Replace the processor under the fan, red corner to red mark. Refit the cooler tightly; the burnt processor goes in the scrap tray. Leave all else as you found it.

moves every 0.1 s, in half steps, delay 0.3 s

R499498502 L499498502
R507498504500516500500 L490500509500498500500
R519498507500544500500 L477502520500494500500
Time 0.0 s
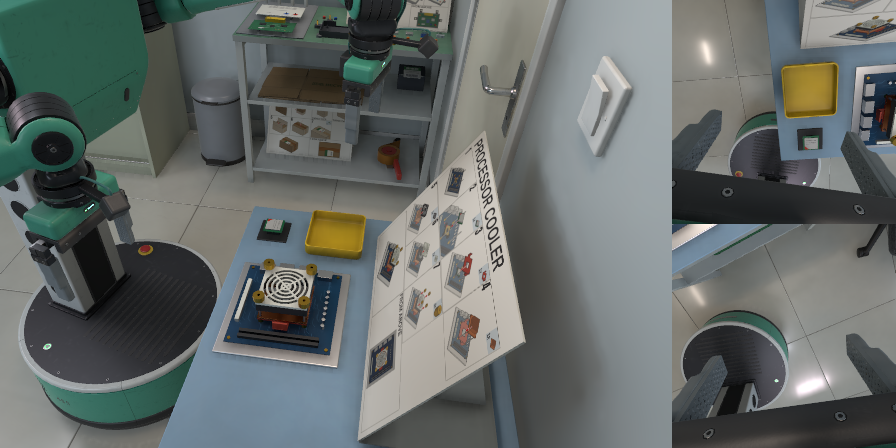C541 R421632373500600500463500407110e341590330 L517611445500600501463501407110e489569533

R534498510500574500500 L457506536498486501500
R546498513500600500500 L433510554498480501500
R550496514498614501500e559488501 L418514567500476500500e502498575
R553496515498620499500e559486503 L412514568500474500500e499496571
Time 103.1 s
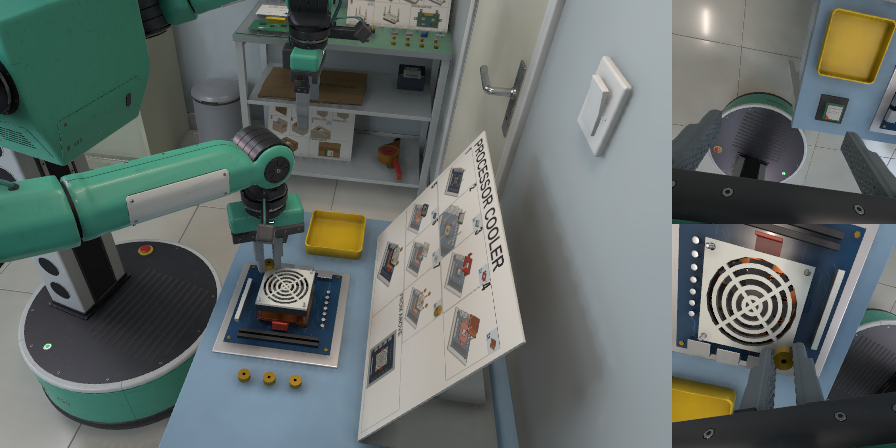C541 R478653396500600500408500460016e401591346 L493616463500600500488500401110e489569556

R499498502499384502500
R499498502499384502500
R499498502500392500500e502500501
R499498502500430500500
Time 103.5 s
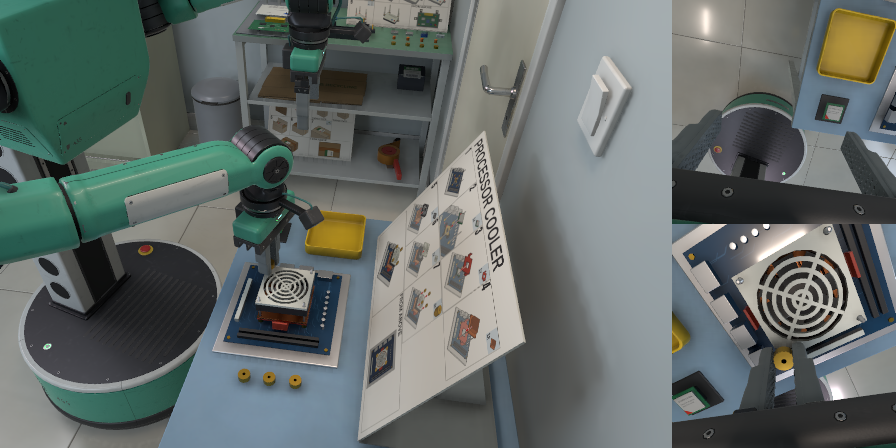C541 R478653396500600500469500405016e401591345 L493616463500600501488500401110e489569556

R499498502500472500500
hold
hold
R499498502500548500511
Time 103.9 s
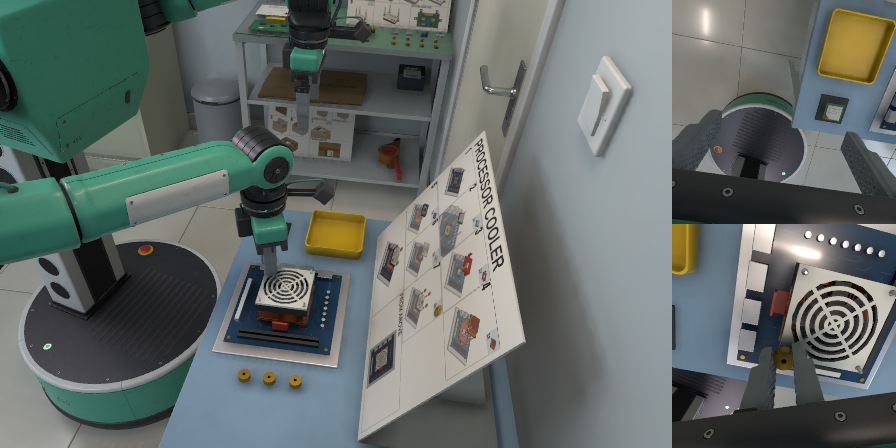C541 R478653396500600500529500404016e401591345 L493616463500600501488500401110e489569556

R499498502499596498500
R499498502499620498500
R498498501500620500500e506496505
R498498501500620500500
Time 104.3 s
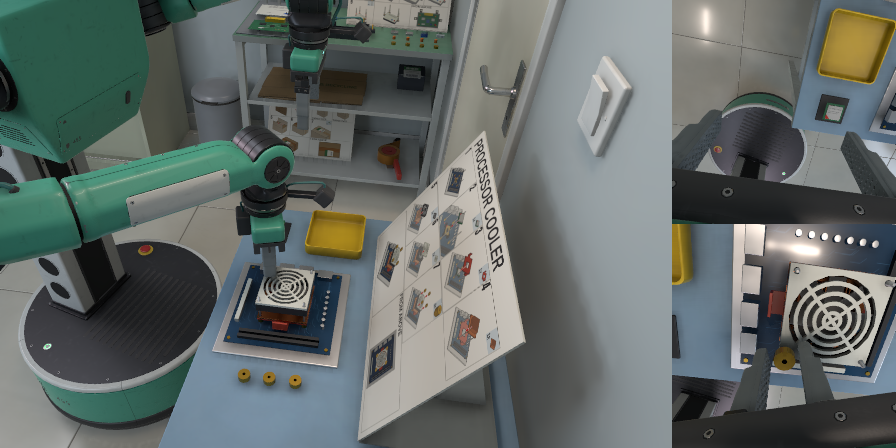C541 R478653397500600500509500400027e401591346 L493616463500600500488500401110e489569556

R498496501499618498500
R498496501501620498500
R498498501501620498500
R498498501499620498500e502494501
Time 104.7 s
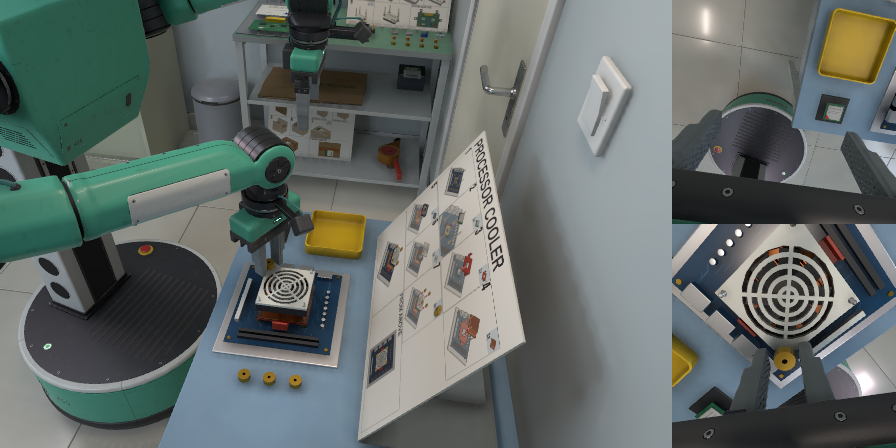C541 R478653397499600500430499429027e401591346 L493616463500600500488500401110e489570556

R501498502500620500500
R499498502500618500500
R498500501499618498500
R498498501499620498500e503492503
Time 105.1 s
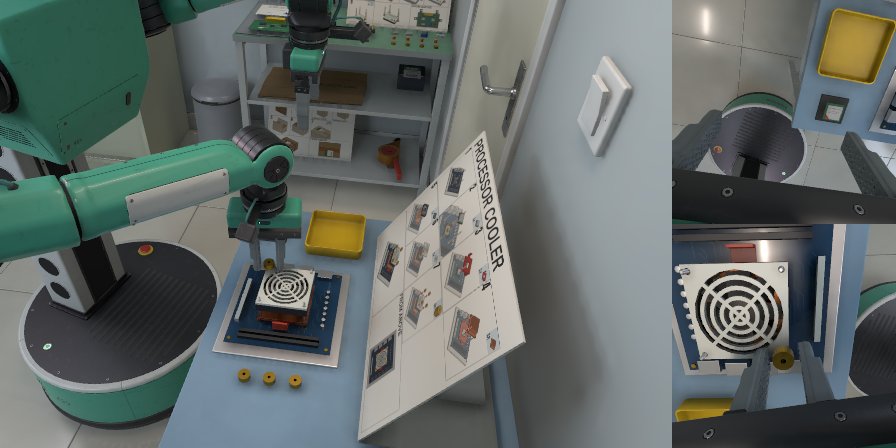C541 R478653396500600500400500507027e401590346 L493616463500600500488500401110e489569556

R498498501499622498500
R499496502499618498500
R499496502499618498500
R498498501501618498500
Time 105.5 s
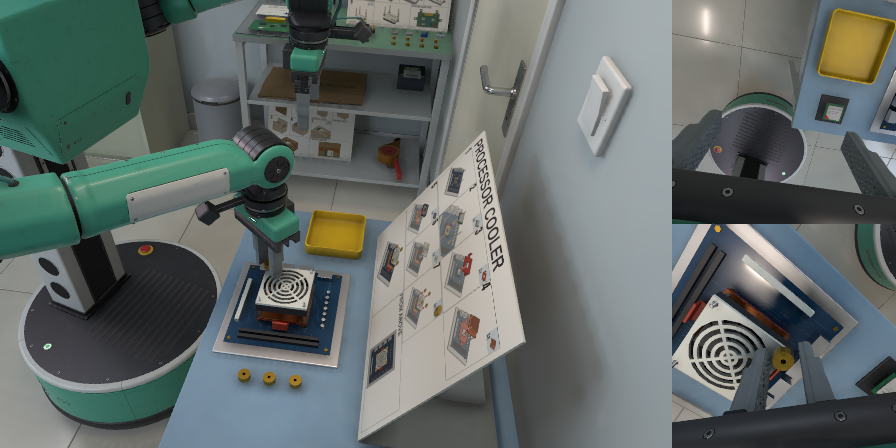C541 R478653397500600500440500580027e401589346 L493616463500600500488500401110e489569556

R498500501501620498500
R498498501500620500500e506492505
R499498502500620500500
R499496502500620500500
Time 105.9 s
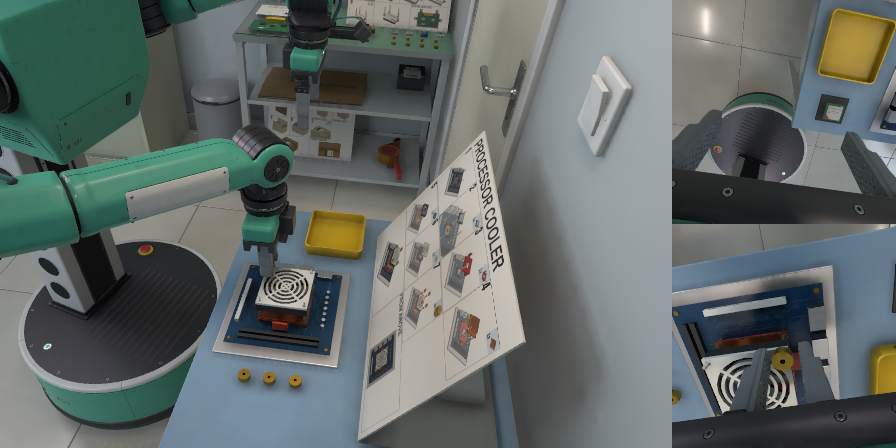C541 R478653397500600500521500598027e401589346 L493616463500600500488500401110e489569556

R498498501499620498500
R498498499499618498500
R498500501499618498500e502496501
R498498501502620499500
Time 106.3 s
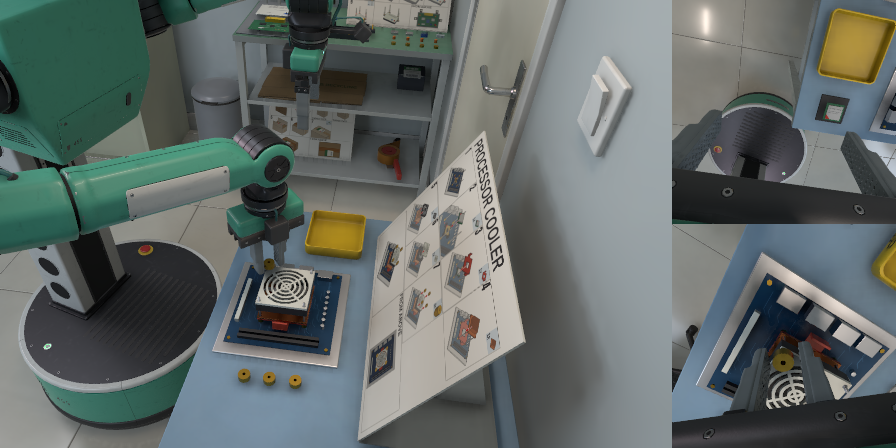C541 R478653397500600500588500547027e401588346 L493616464500600500488500401110e489569556

R499498502502612499500
R498500501500572500500
hold
hold
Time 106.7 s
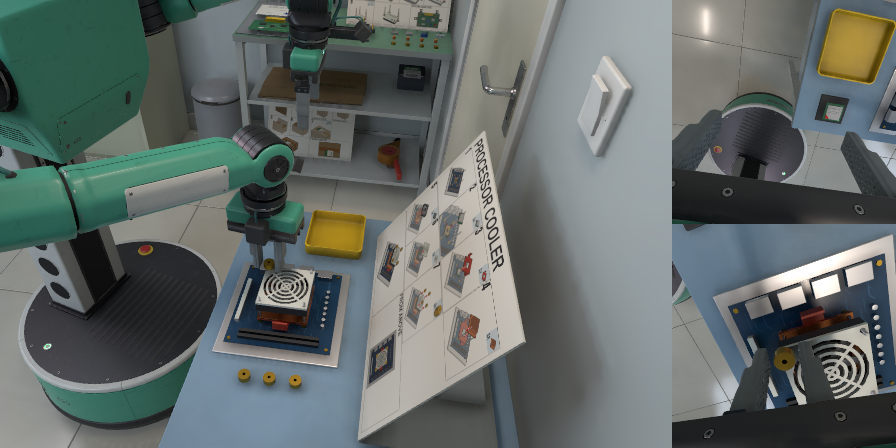C541 R478653397500600500593500464027e401587346 L493616463500600500488500401110e489569556

R499496502500500500500
hold
R498498501
hold
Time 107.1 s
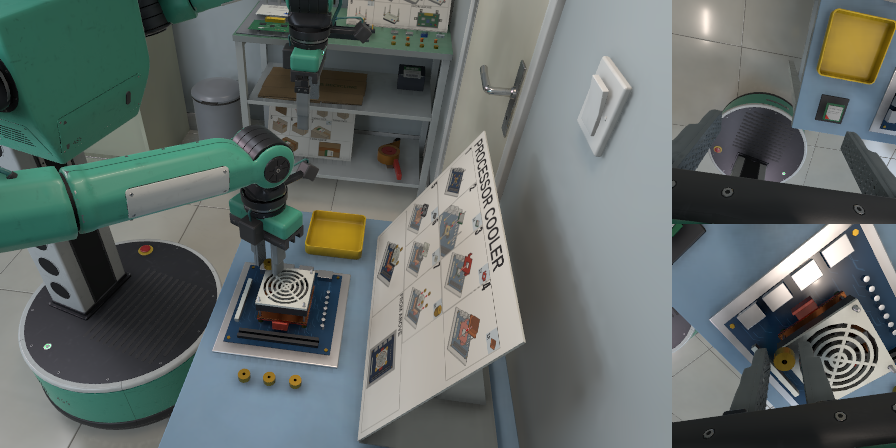C541 R478653397500600500584500445027e401587346 L493616463500600500488500401110e489569556

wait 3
R500500500
hold
R498498501
hold
R498496501500474500482e503494503
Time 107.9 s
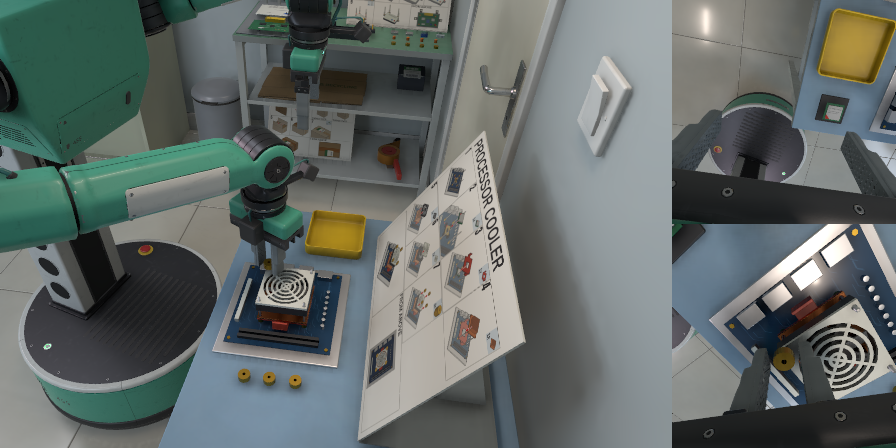C541 R478653396500600500584500445027e401587346 L493616463500600500488500401110e489569556

R499498502500428500500
R499498502500394500500
R499498502500384500500
R499498502498380501500
R499498502498380501500e505504503
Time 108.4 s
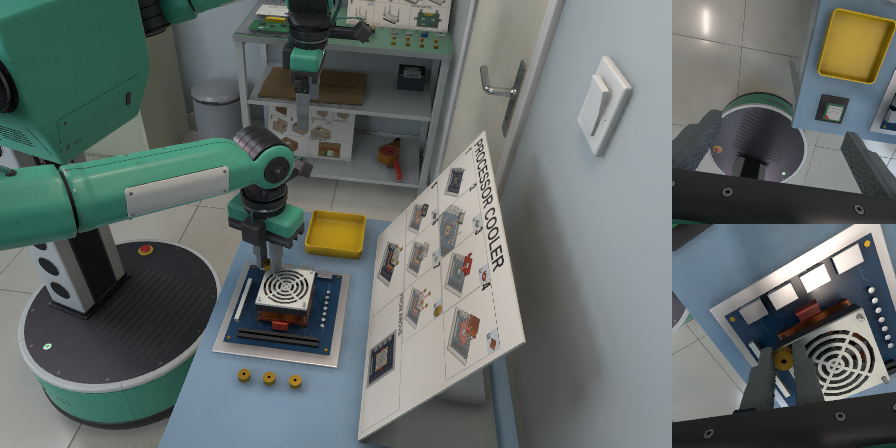C541 R478653396500600500594500466016e401586346 L493616463500600500488500401110e489569556

R499498502498380501500
R499498502501380502500
R499498502501380502500
R499498502498380501500e502502501
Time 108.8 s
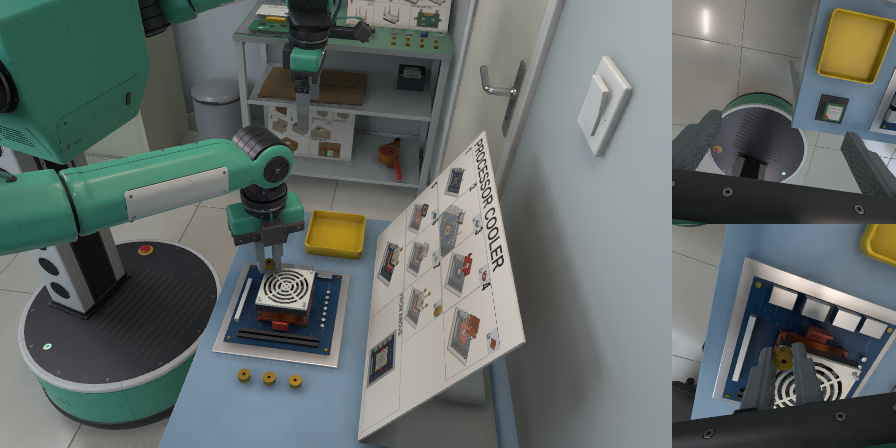C541 R478653396500600500588500548016e401588346 L493616463500600500488500401110e489569556

R499498502498380501500
R499498502498380501500
R499498502498382501500
R499498502500380500500
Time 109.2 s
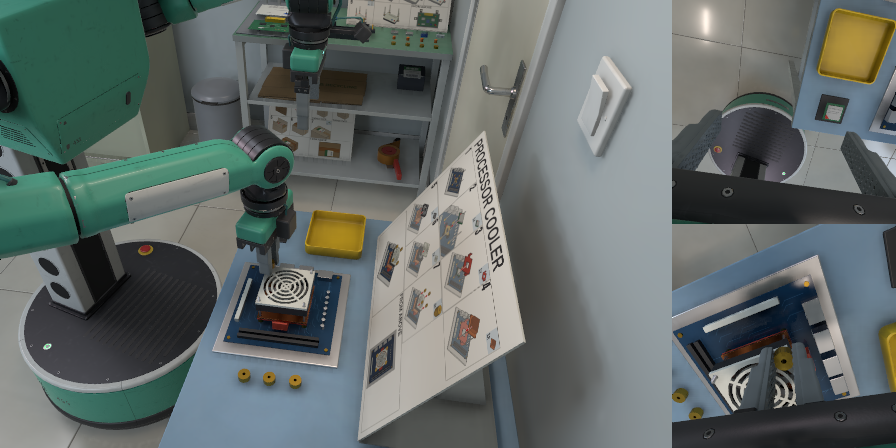C541 R478653396500600500521500598016e401589346 L493616463500600501488500401110e489569556

R499498502499380502500e502502501
R499498502499380502500
R499498502499380502500
R499498502500380500500
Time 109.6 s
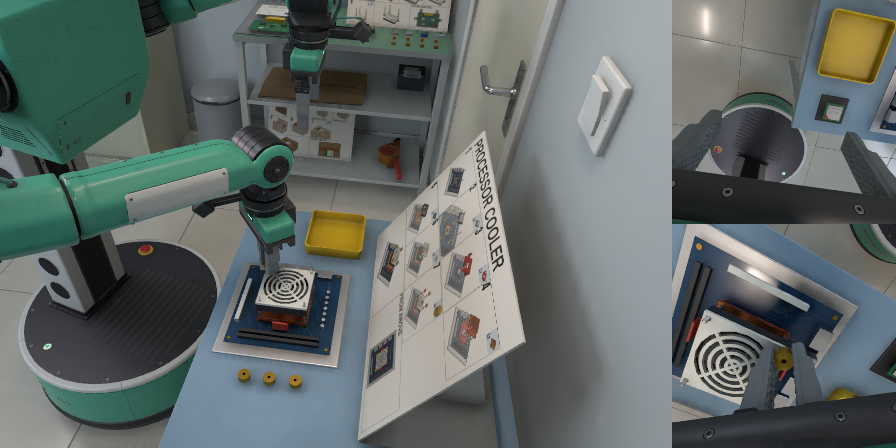C541 R478653396500600500440500580016e401590346 L493616463500600500488500401110e489569556

R499498502500382500500e500502500
R499498502501382502500
R499498502501380502500
R499498502499378502500
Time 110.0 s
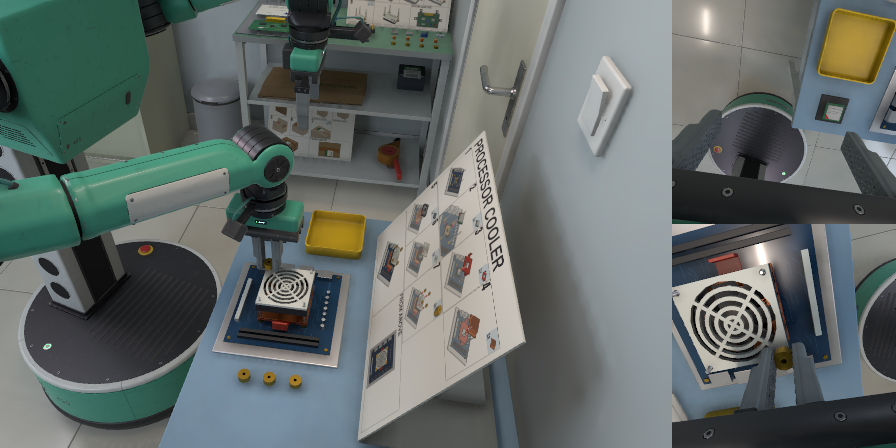C541 R478653396500600500400500506016e401590346 L493616463500600500488500401110e489569556

R499498502498380501500
R499498502498380501500e502500501
R499498502498382501500
R499498502499382502500
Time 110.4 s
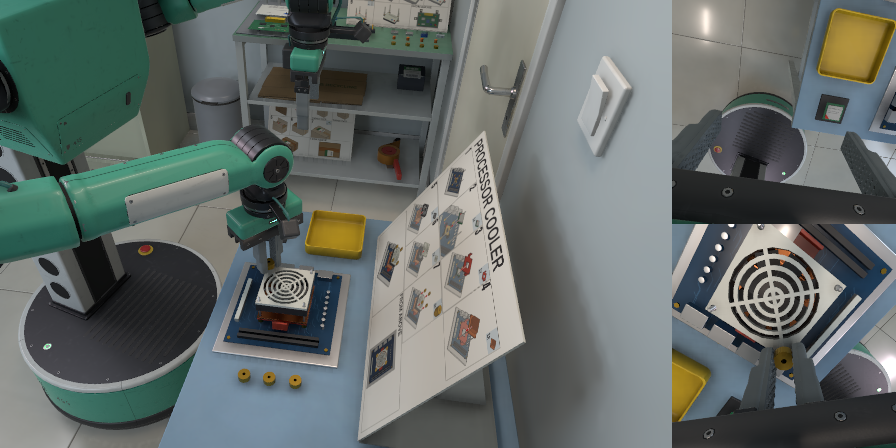C541 R478653396500600500430500429016e401591345 L493616463500600500488500401110e489569556

R499498502499406502500
R499498502500452500500
R499498502500486500500
hold
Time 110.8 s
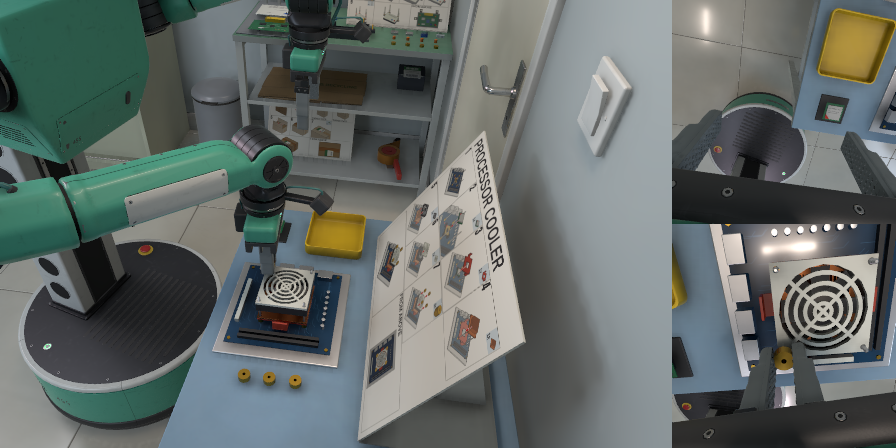C541 R478653396500600500508500400016e401591345 L493616463500600501488500401110e489569556

hold
R499498502500548500511
R499498502499596498500e506496505
R499498502499618498500
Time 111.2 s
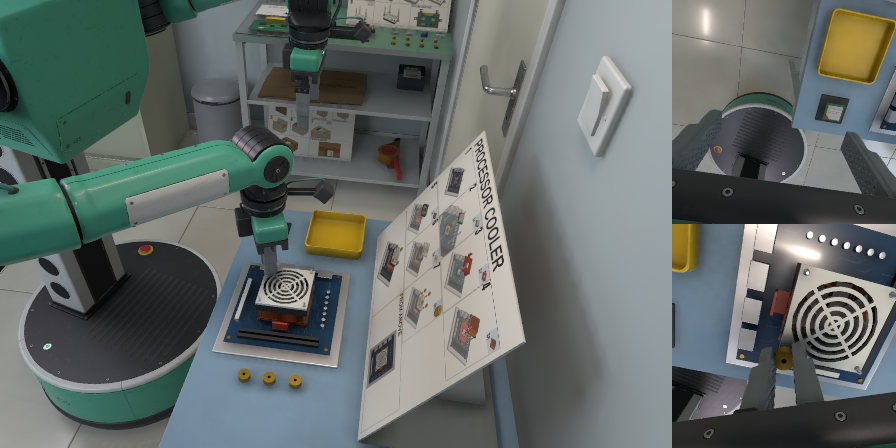C541 R478653396500600500530500404016e401592345 L493616463500600500488500401110e489569556

R498498501502618499500
R500496500502618499500
R498498501499620498500e502494501
R498498501499620498500
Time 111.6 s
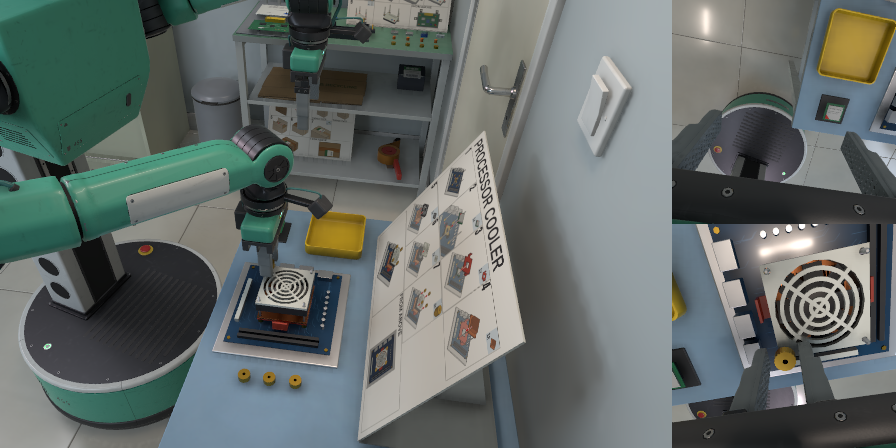C541 R478653397500600500476500403027e401591346 L493616464500600500488500401110e489570556

R498498501499620498500
R498500501502620499500
R499498502501618498500e502498501
R498498501499618498500
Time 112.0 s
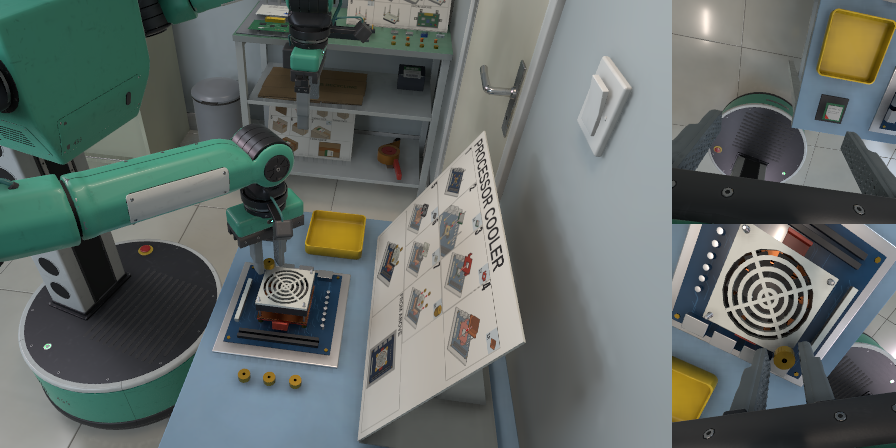C541 R478653397500600500411500454027e401590346 L493616463500600500488500401110e489569556

R498496501499618498500
R499498502502620499500e506496505
R499498502502620499500
R498498501499620498500
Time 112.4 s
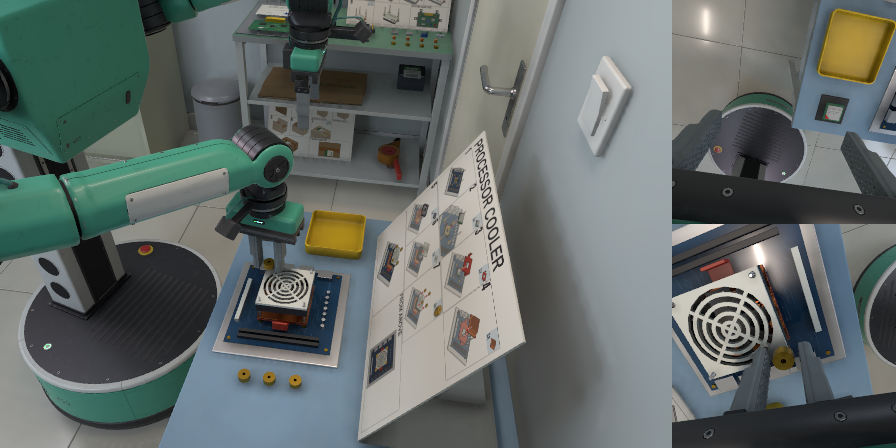C541 R478653396500600500407500537027e401590346 L493616463500600500488500401110e489569556

R498498501499620498500
R498498501499620498500
R498498501502620499500e506492505
R498498501502618499500
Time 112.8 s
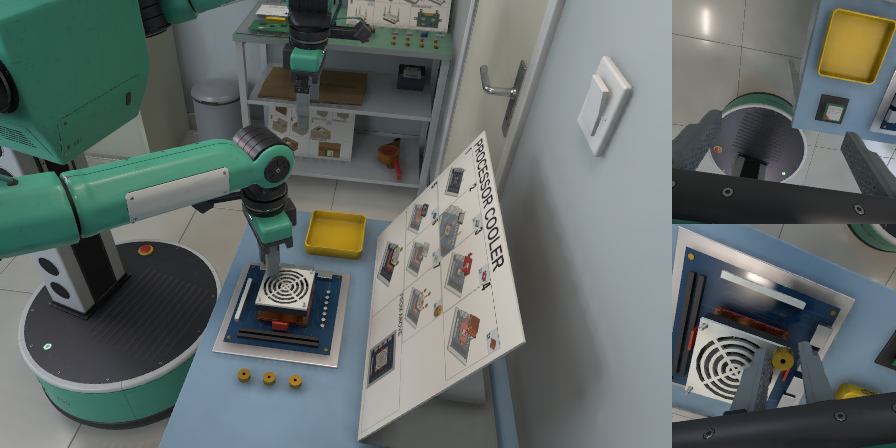C541 R478653397500600500468500595027e401589346 L493616463500600500488500401110e489569556

R498498501500620500500
R499498502499618498500
R499498502499618498500
R498498501500620500500
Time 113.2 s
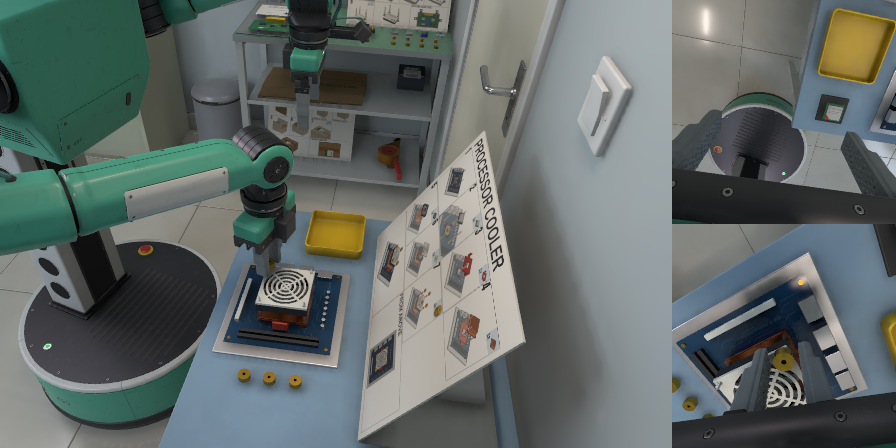C541 R478653396500600501551499586027e401588346 L493616463500600500488500401110e489569556

R498498501500618500500e506492505
R498498501499620498500
R499498502499612498500
R498498501502572499500
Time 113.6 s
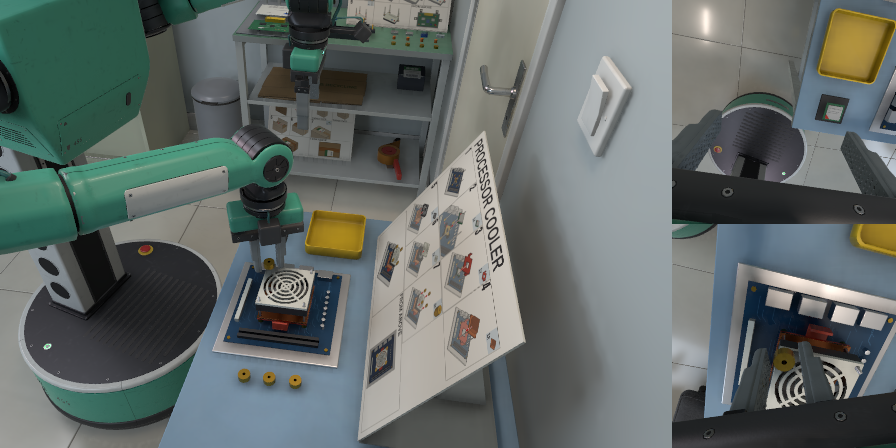C541 R478653397500600500598500518027e401587346 L493616463500600500488500401110e489569556

hold
R500498500500504500500
hold
hold
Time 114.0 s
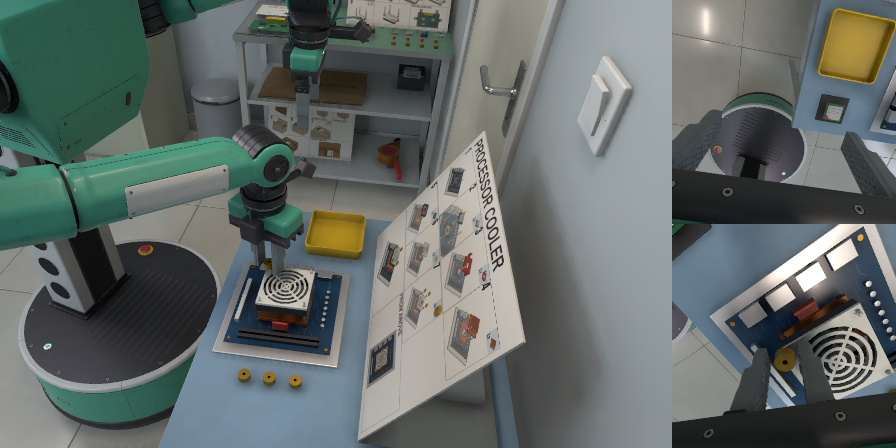C541 R478653397500600500585500447027e401586346 L493616463500600500488500401110e489569556

R498498501500452500482
R498498501500404500500
R498498501498382501500e505502503
R498498501498380501500
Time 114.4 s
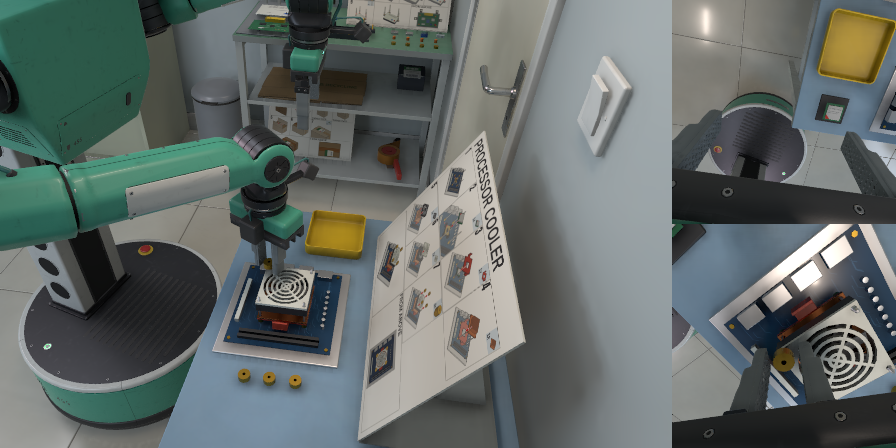C541 R478653397500600500584500446027e401586346 L493616463500600500488500401110e489569556

R498498501498380501500
R498498501501382502500
R498498501501380502500
R501498502498380501500e502502501
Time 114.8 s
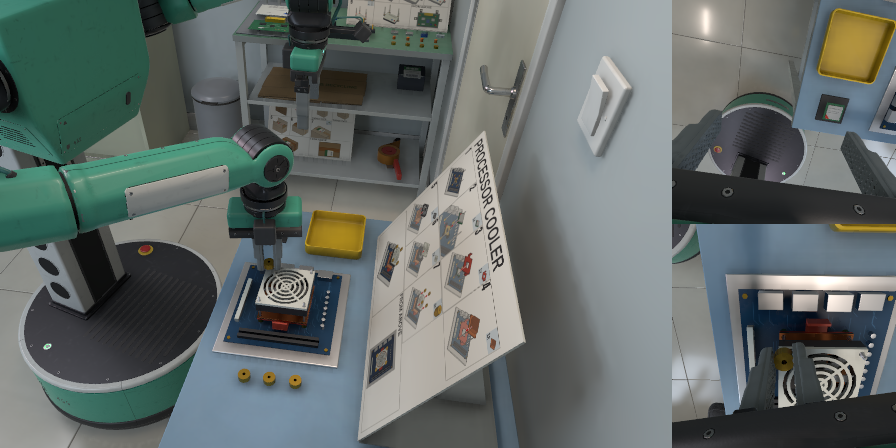C541 R478653397500600500598500519016e401587346 L493616463500600500488500401110e489569556

R501498502498380501500
R501498502498380501500
R501498502500380500500
R501498502500382500500
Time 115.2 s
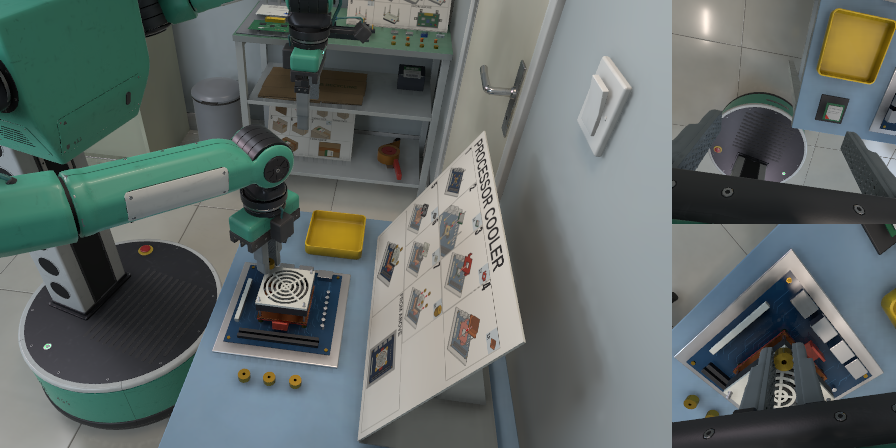C541 R477653396500600500551500586016e401588346 L493616463500600500488500401110e489569556

R499498502500382500500e502502501
R499498502500380500500
R499498502500380500500
R499498504499380502500
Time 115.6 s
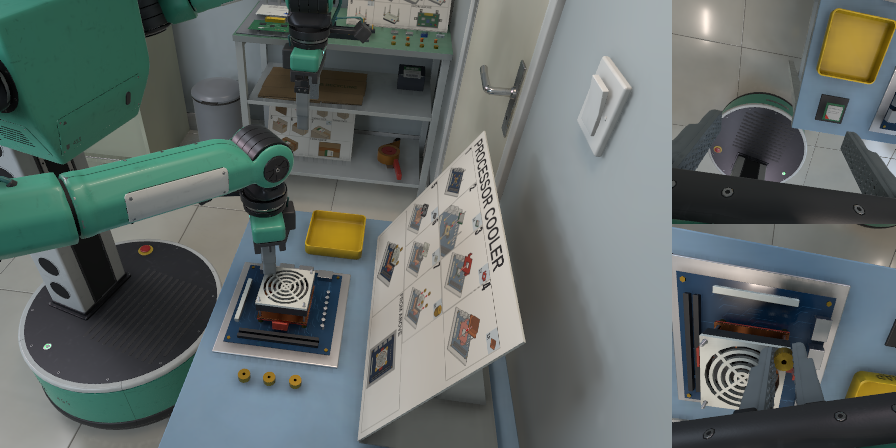C541 R477653396500600500468500595016e401590346 L493616463500600500488500401110e489569556

R499498504499380502500
R499498504501380502500e502500501
R499498502500380500500
R499498502500380500500
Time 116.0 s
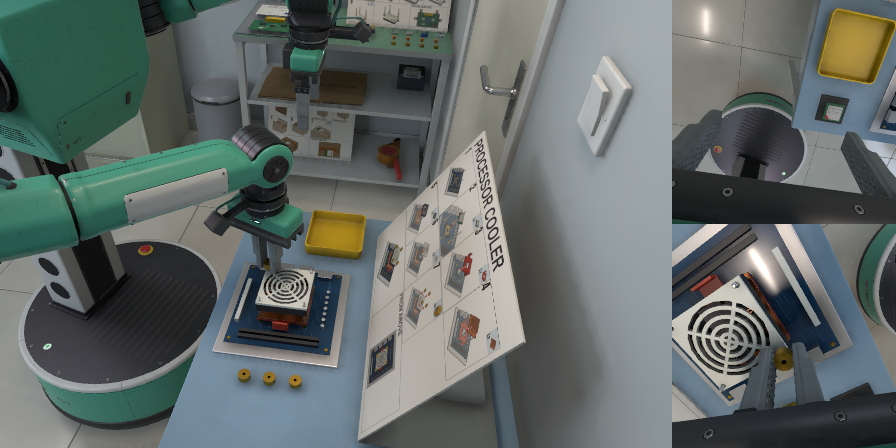C541 R478653396500600500407500537016e401590346 L493616463500600501488500401110e489569556

R499498502501382502500
R499498502501382502500
R499498502499382502500
R499498502498380501500e506498505
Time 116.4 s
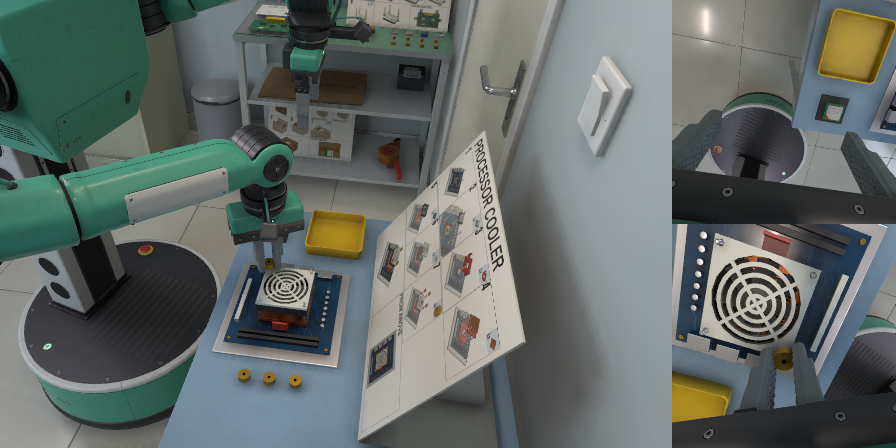C541 R478653396500600500411500453016e401590345 L493616463500600500488500401110e489569556

R499498502498380501500
R499498502498388501500
R499498502500428500500
R499498502500472500500
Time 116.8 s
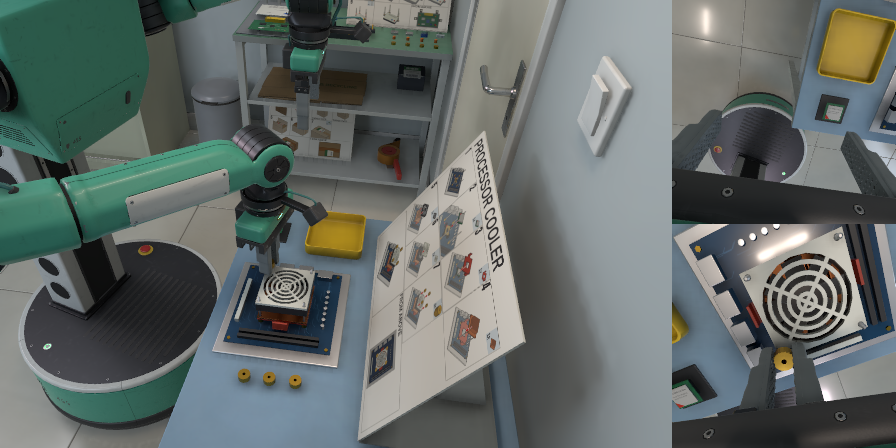C541 R478653396500600500477500403016e401591346 L493616463500600500488500401110e489569556

hold
hold
R499498502500548500511
R499498502500596500500
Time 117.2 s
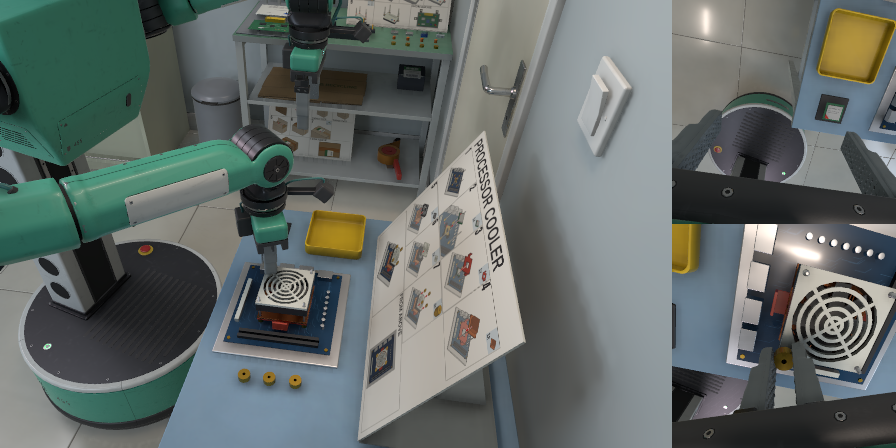C541 R478653396500600500530500405016e401592345 L493616463500600500488500401110e489570556

R499498502500618500500e502494501
R498498501499618498500
R498498501499620498500
R498500501502618499500
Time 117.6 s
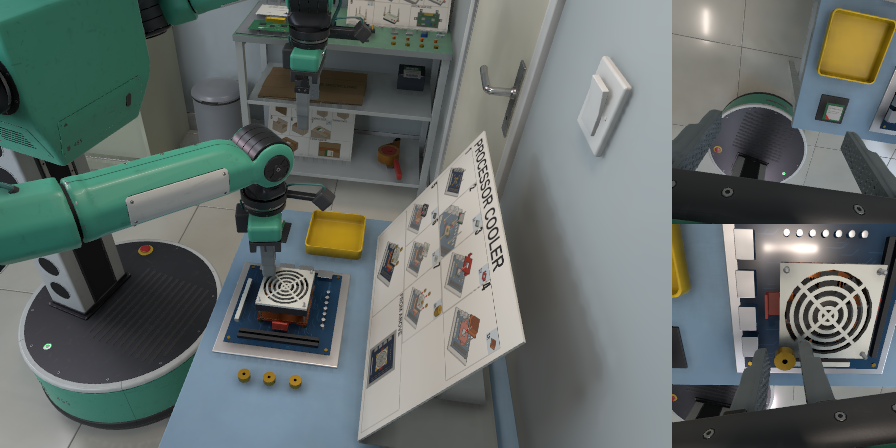C541 R478653397500600500497500400027e401592346 L493616463500600500488500401110e489570556

R498498501502618499500e500498500
R498498501499618498500
R498498501499620498500
R499498502499620498500
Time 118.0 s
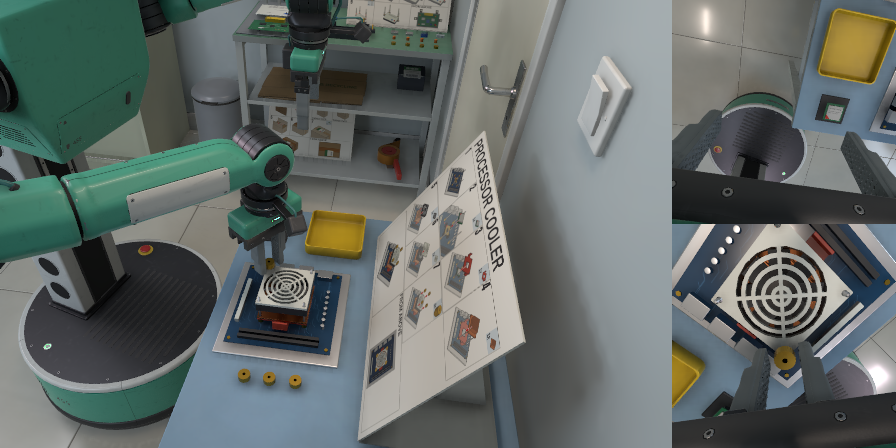C541 R478653397500600500423500436027e401591346 L493616464500600500488500401110e489569556

R498498501501620498500e506496505
R499498502501618498500
R498496501499618498500
R498498501500620500500
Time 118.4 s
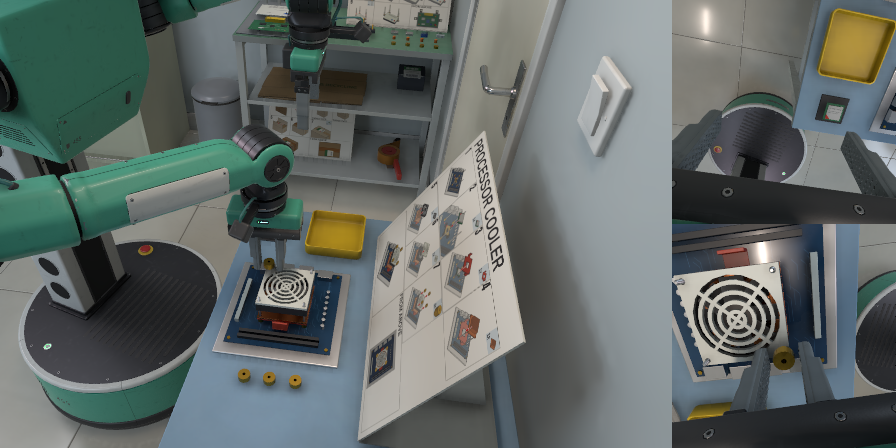C541 R478653396500600500401500517027e401590346 L493616464500600500488500401110e489569556

R498498501502620499500e502496501
R499500502501618498500
R498498501499620498500
R498500501500620500500
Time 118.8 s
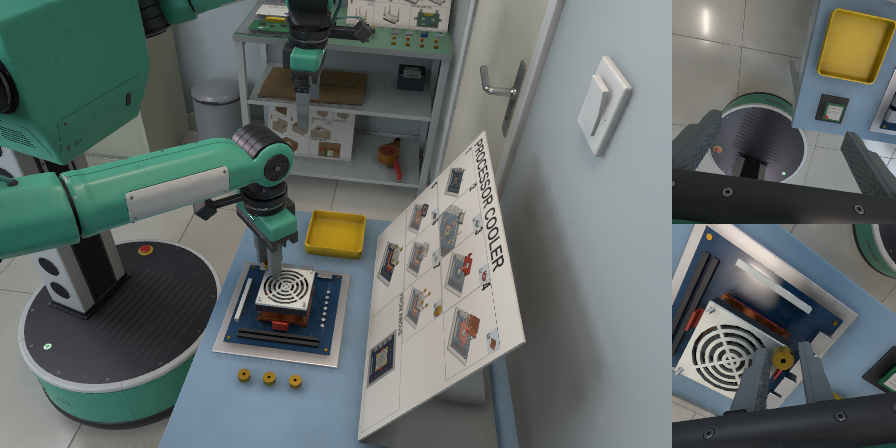C541 R478653397500600500449500586027e401589346 L493616463500600500488500401110e489569556

R498496501500618500500e506494505
R499498502499618498500
R499496502499618498500
R498498501500620500500
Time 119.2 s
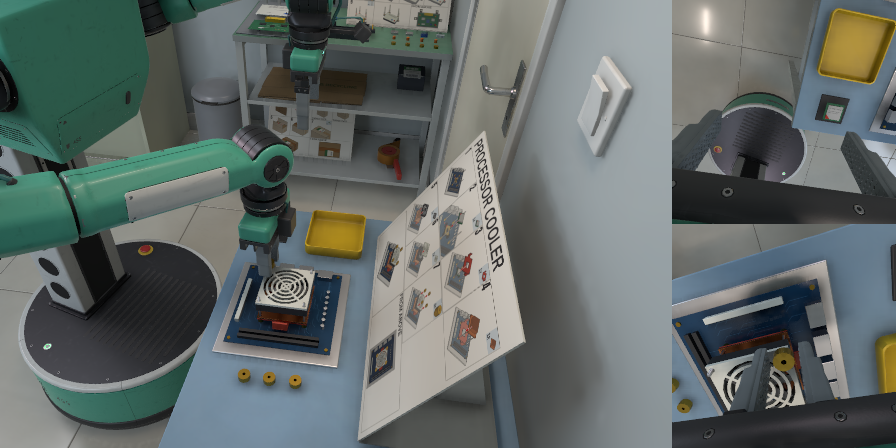C541 R478653396500600500532500595027e401589346 L493616463500600500488500401110e489569556

R498498501502620499500e506494505
R498498501499620498500
R498498501499618498500
R498498501500612500500
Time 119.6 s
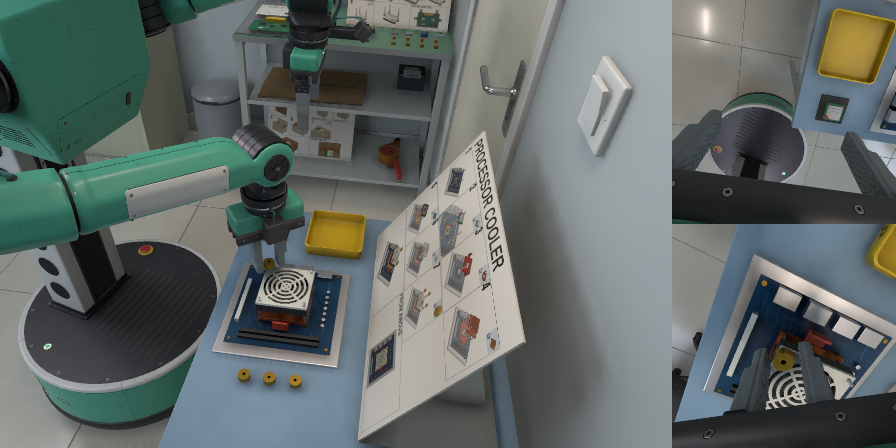C541 R478653397500600500592500538027e401588346 L493616463500600500488500401110e489569556

R498498501500572500500
hold
hold
hold
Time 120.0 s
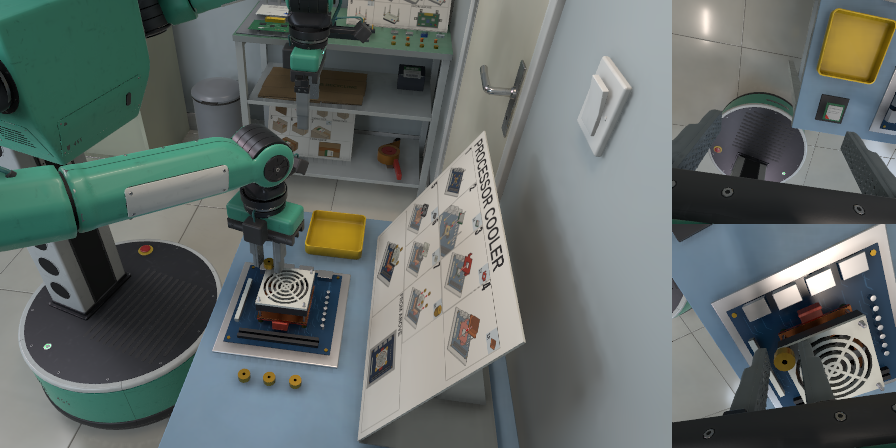C541 R478653397500600500590500456027e401586346 L493616463500600500488500401110e489569556

R501498502500452500482
R501498502500406500500e505502503
R498500501500382500500
R498498501500380500500
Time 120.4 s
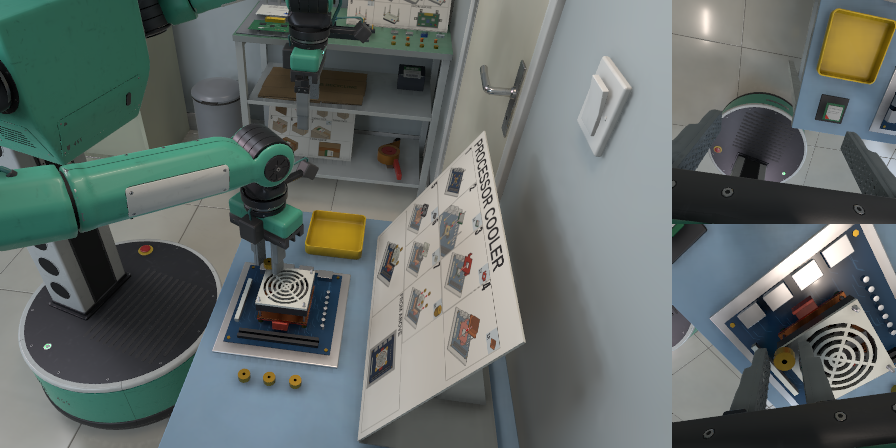C541 R478653397500600500584500446027e401586346 L493616463500600500488500401110e489569556

R498498501500382500500
R500498500500380500500e502502501
R500498500498380501500
R500498500498380501500
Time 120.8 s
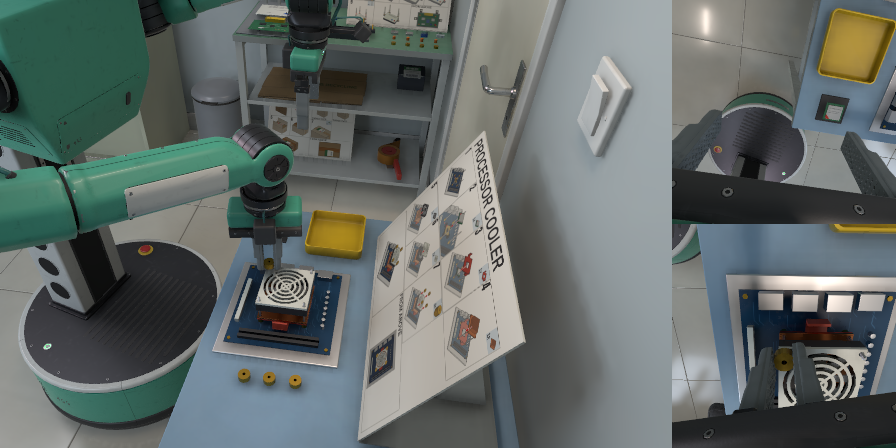C541 R478653397500600500598500518016e401587346 L493616464500600500488500401110e489569556

R501498502498380501500
R501498502498382501500
R501498502498382501500
R501498502500380500500e502502501
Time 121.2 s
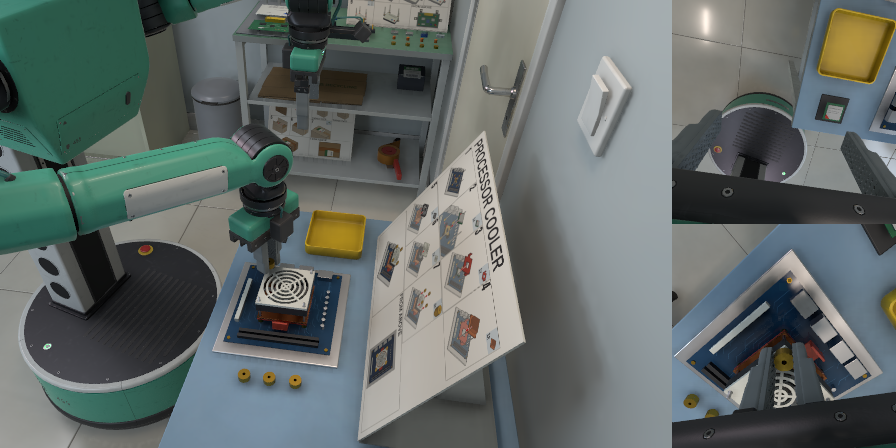C541 R477653397500600500550500586016e401588346 L493616463500600500488500401110e489569556

R501498504500380500500
R501498504500380500500
R501498504500382500500
R501498504500380500500
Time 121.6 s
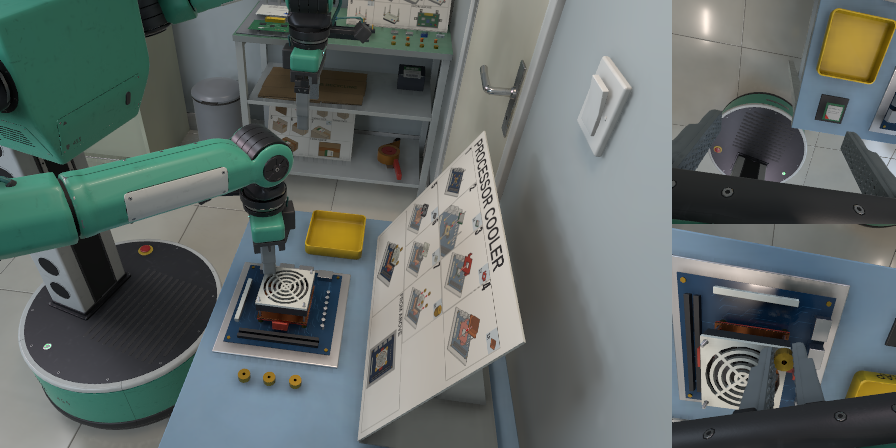C541 R477653396500600500468500595016e401589346 L493616463500600500488500401110e489569556

R499498504498380501500e505504503
R499498504498380501500
R499498504501380502500
R499498504501380502500e508502506
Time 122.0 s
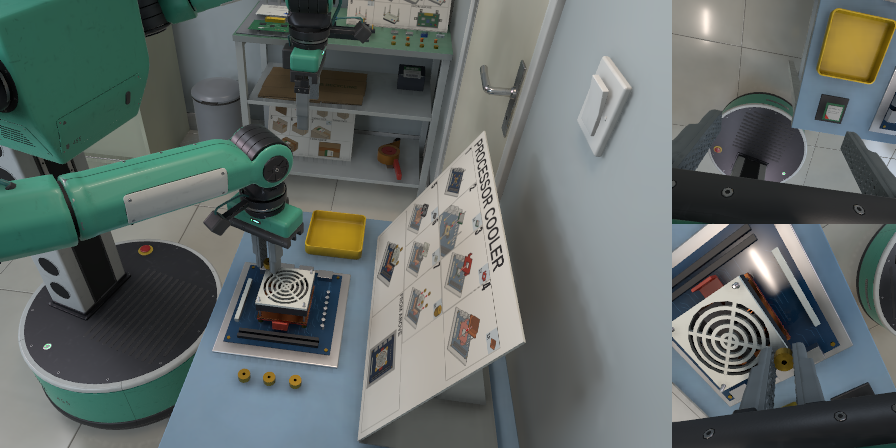C541 R478653396500600500407500537016e401590345 L493616463500600501488500401110e489569556

R499498504501380502500
R497498505498380501500
R497498505498382501500
R497498505499380502500e505502503
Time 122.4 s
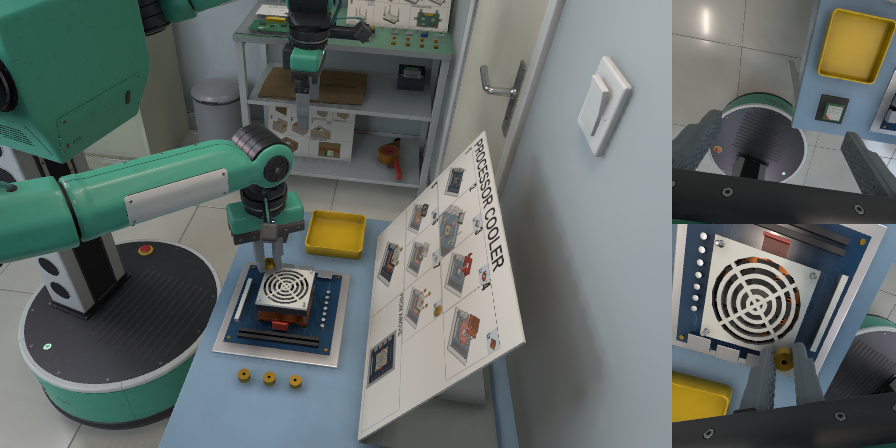C541 R478653396500600500411500454016e401590345 L493616463500600500488500401110e489569556

R497498505499382502500
R497500503499388502500
R497500503500428500500
R497500503500472500500
